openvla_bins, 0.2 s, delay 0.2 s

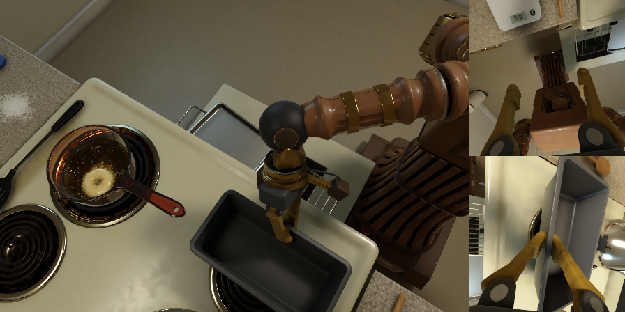R 91 132 592, 10 83 55, -61 49 -63, 3. L 429 105 386, 4 40 92, -84 -49 25, 100. Camera 1019, -3 -40 -92

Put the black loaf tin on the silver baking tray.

133 105 130 128 129 132 1 128 128 128 128 128 128 255
